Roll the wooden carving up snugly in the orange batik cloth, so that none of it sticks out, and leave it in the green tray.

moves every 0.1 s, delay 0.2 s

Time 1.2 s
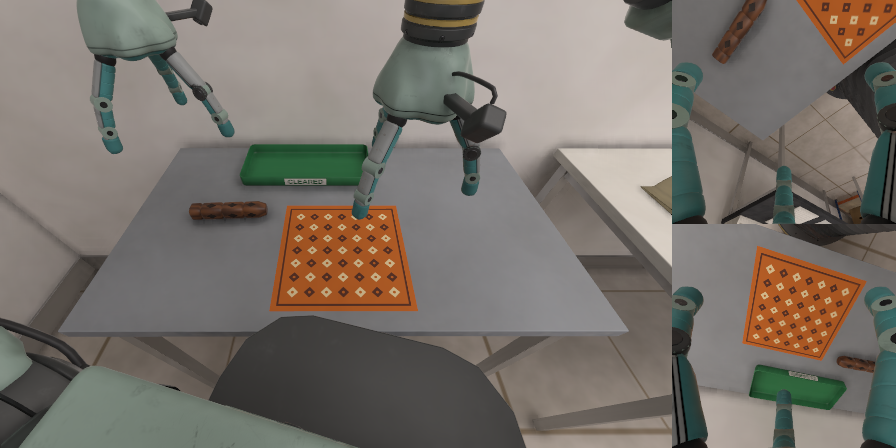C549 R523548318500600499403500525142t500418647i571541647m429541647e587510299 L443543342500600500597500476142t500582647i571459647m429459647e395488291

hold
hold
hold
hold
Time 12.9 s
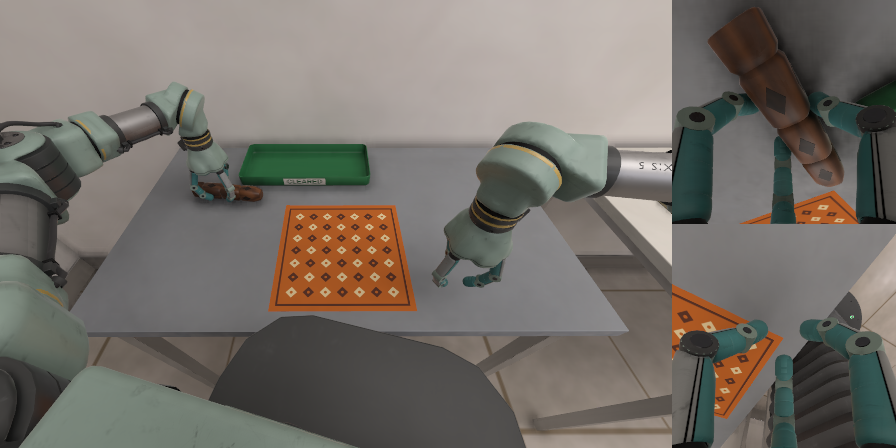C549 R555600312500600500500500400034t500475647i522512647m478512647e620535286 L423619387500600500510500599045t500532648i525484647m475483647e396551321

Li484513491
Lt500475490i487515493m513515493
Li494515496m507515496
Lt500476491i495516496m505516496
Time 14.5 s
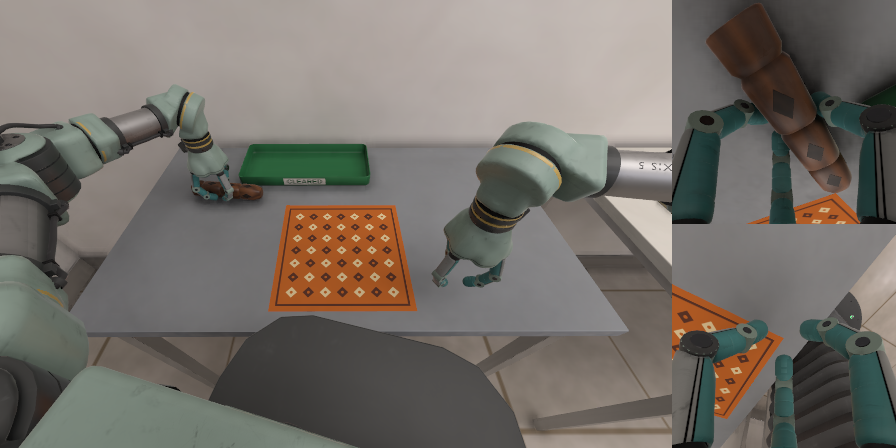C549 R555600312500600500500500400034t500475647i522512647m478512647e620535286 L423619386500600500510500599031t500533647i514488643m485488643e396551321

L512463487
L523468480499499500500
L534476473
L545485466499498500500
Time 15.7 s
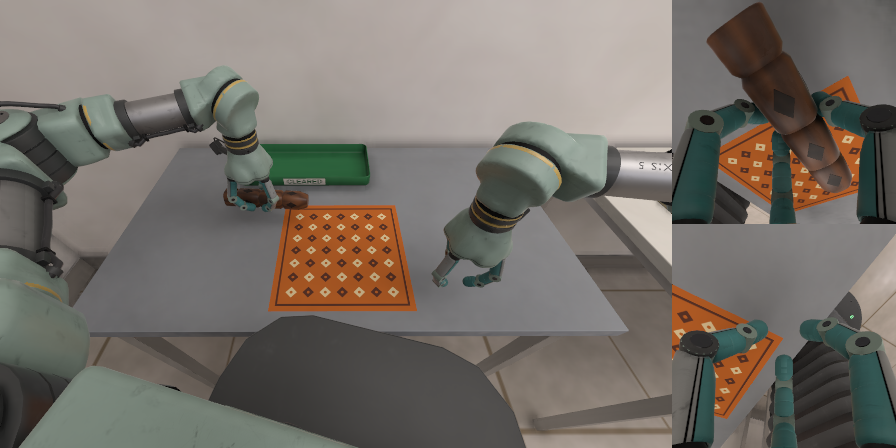C549 R555600312500600500500500400034t500475647i522512647m478512647e620535286 L460602358499600500505500600031t500534647i515488643m485488643e398545323

L558497457500498500500
L558497457500497499500
L556498458
L551502461500498500500t500472488i502517496m499517496
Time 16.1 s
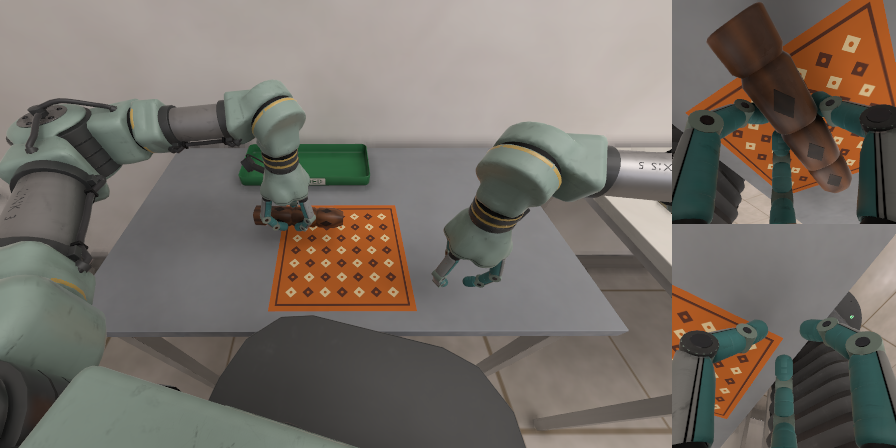C549 R555600312500600500500500400034t500475647i522512647m478512647e619535286 L480602344499600500503500600031t500534647i515488643m485488643e410546330

L545507466500498500500
L534513474
L523517482
L511517489
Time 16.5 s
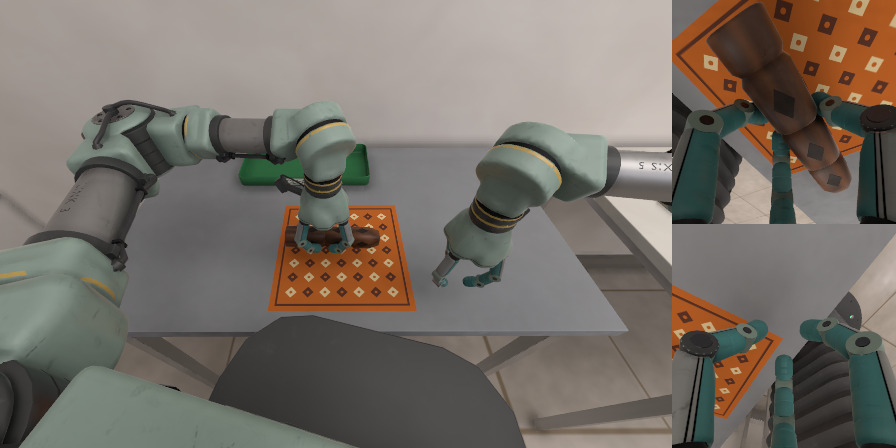C549 R555600312500600500500500400034t500475647i522512647m478512647e619535286 L498604331499600500500500600031t500533647i515488643m485488643e427549336

L504514495
L500508498
L500503499
hold
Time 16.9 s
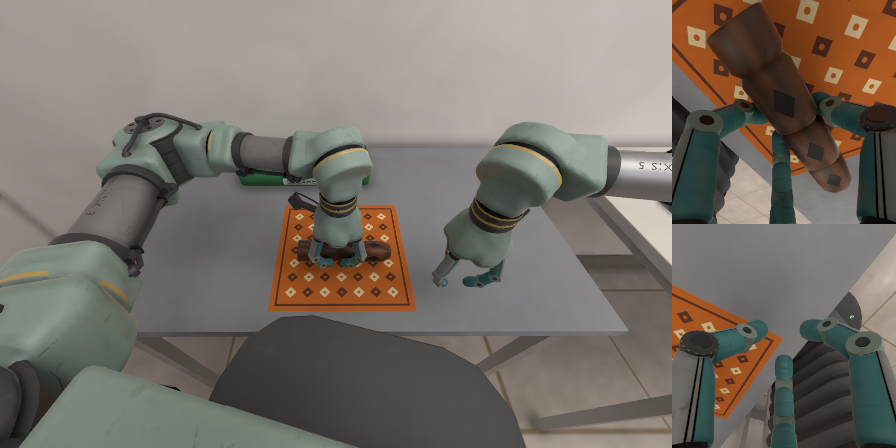C549 R555600312500600500500500400034t500475647i522512647m478512647e619535286 L502609327499600500499500600031t500533647i515488643m485488643e433554337

hold
hold
hold
L499498500
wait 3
L499502499
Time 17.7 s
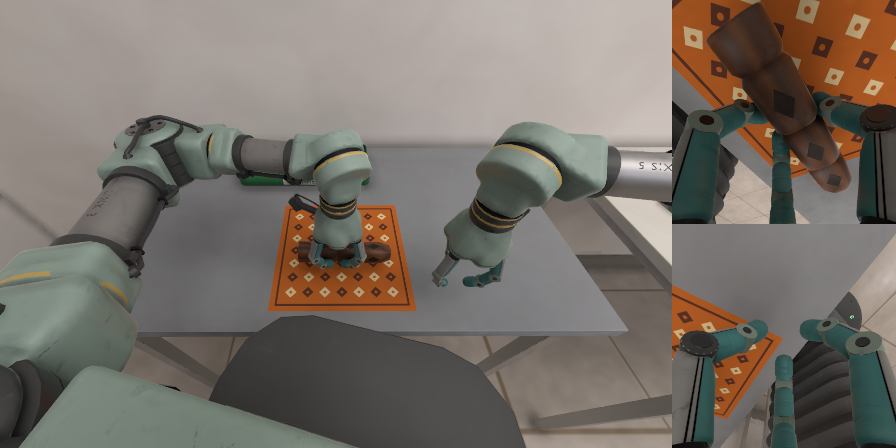C549 R555600312500600500500500400034t500475647i522512647m478512647e619535286 L502610328499600500500500600031t500533647i515488643m485488643e433555337

L499507499500499499500
L499513498
L498518498500498499500
L498518498
L499517499
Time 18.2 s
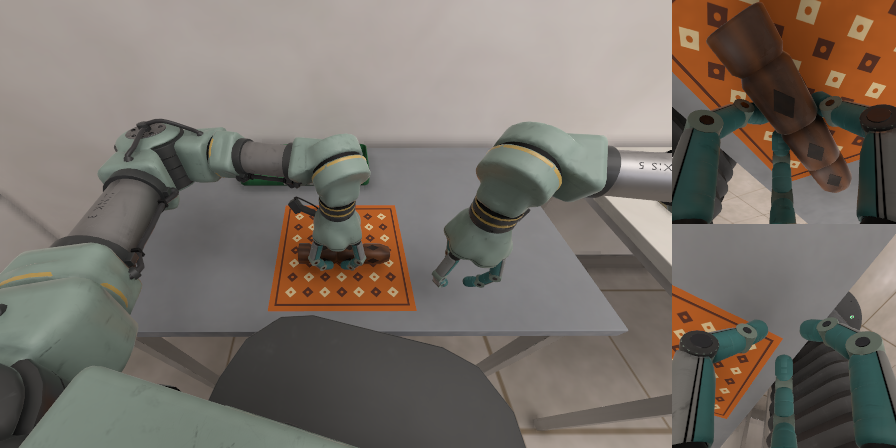C549 R555600312500600500500500400034t500475647i522512647m478512647e619535286 L502613328500600500499500600031t500533647i515488643m485488643e433557337

L499512499
L500507499
L500503499
L500500499
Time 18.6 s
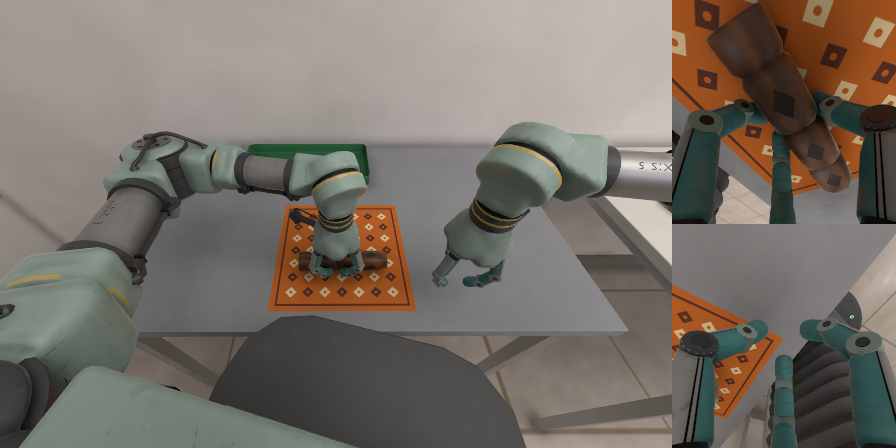C549 R555600312500600500500500400034t500475647i522512647m478512647e619535286 L502619327500600500498500600031t500533647i515488643m485488643e432561336

hold
hold
Lt500485495i500507499m501507499
Lt500501500i499500500m501500500
Lt500501500i501499500m499499500
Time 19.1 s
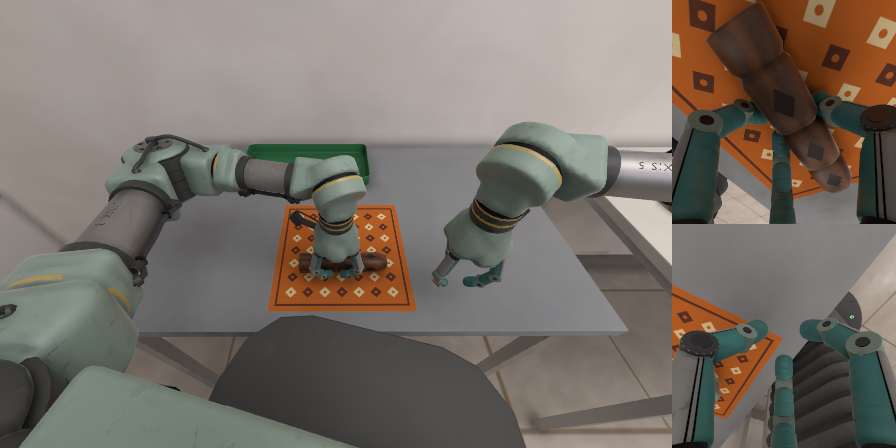C549 R555600312500600500500500400034t500475647i522512647m478512647e619535286 L502620327500600500498500600031t500533647i515488643m485488643e432562336

Lt500502500i503499500m497499500
Lt500502500i504499500m495499500
Lt500507500i513495502m487495502
Lt500516499i521491502m476490502
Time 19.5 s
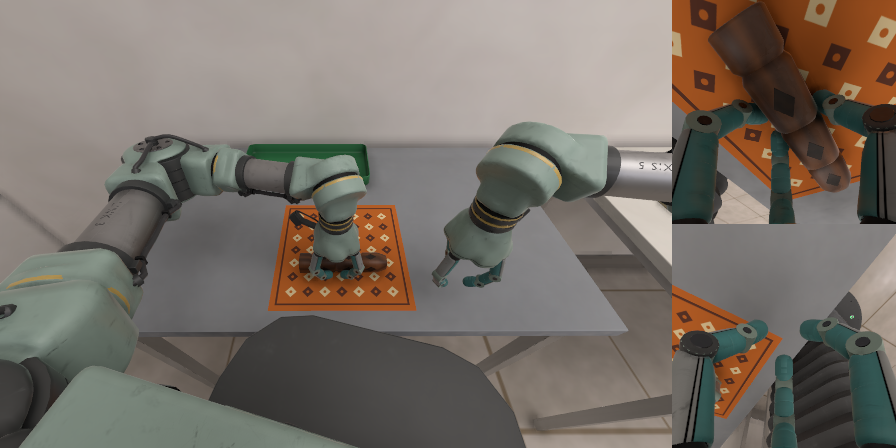C549 R555600312500600500500500400034t500475647i522512647m478512647e619535286 L502620327500600500498500600037t500537647i516486643m484486643e432562336

Lt500511499i519492502m479491502
Lt500503499i513495501m488495501
Lt500497500i506498501
L500497499i503499501
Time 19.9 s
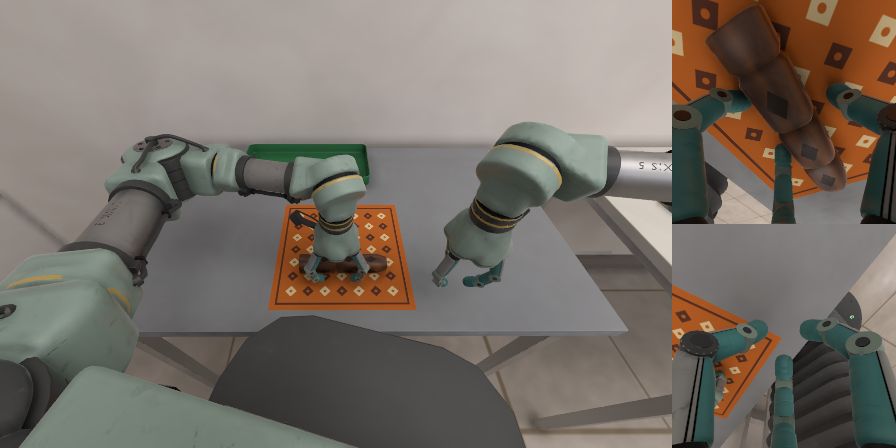C549 R555600312500600500500500400034t500475647i522512647m478512647e619535286 L502620327500600500498500600074t500550646i536478646m462477646e432562336

L500491499
L500483499m499500500
L500475499
L500472499
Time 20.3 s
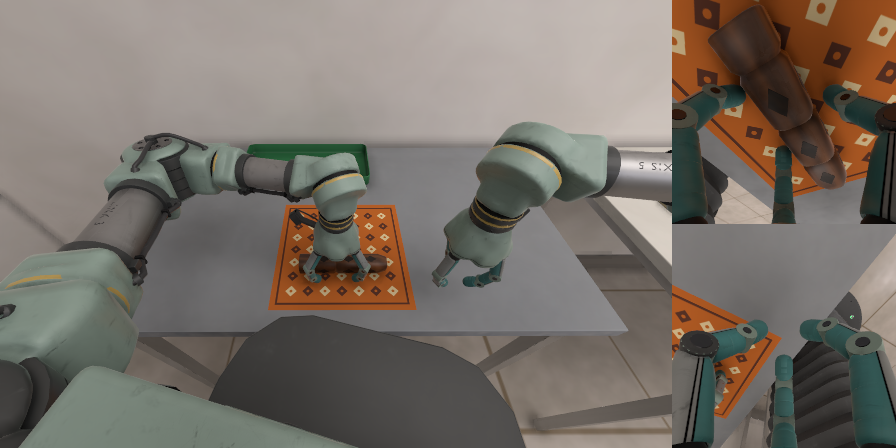C549 R555600312500600500500500400034t500475647i522512647m478512647e619535286 L502618327500600500498500600076t500547646i540477647m461477646e432561336

L500475499500500501500
L500482499
hold
hold
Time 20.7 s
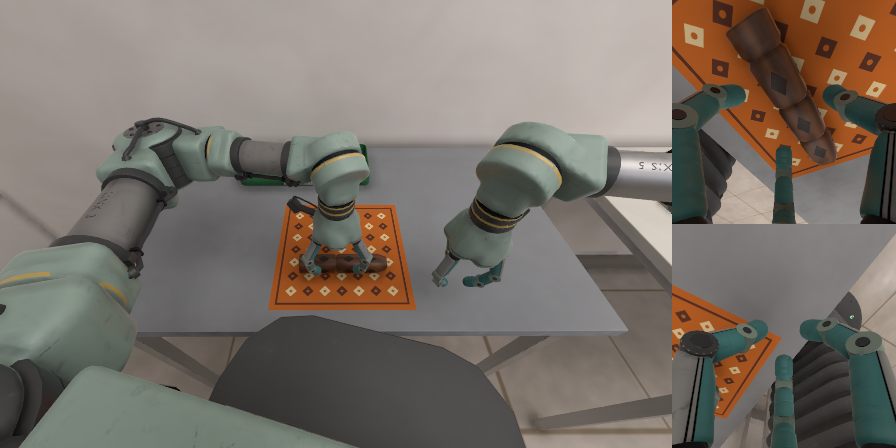C549 R555600312500600500500500400034t500475647i522512647m478512647e619535286 L502610328500600500498500600076t500547646i540477647m460477646e432556337

L499498499
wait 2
R494500499 L496499495t500492500i493504500m507504500
R487503498 L491499491t500488500i490506500m510506500
R474506497 L483499484t500488500i490506500m510506500
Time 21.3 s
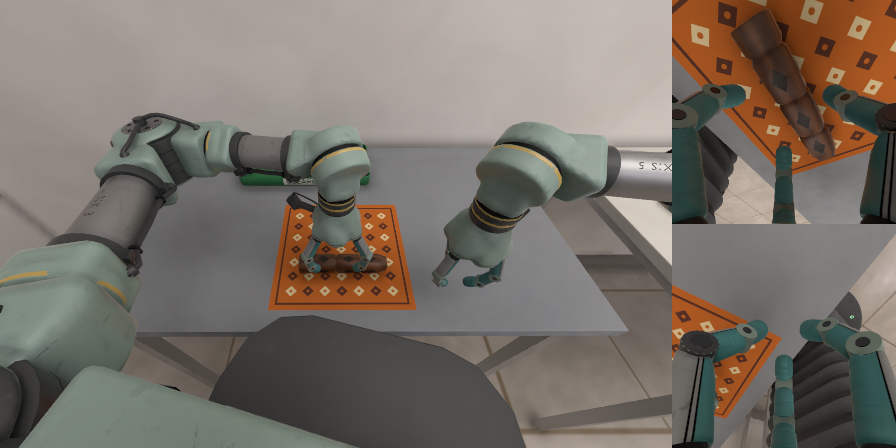C549 R555600312500600500500500400034t500475647i522512647m478512647e619535286 L502609327500600500498500600076t500547646i540477647m460477646e433554337

R464509497 L476499478t500488500i489506500m510506500
R456512497 L470499473500501500500t500489500i490506500m510506500
R452513496 L468499471t500497499i495503498m504502499
R453514496 L469501471500501500500t500490497i487508495m513507496
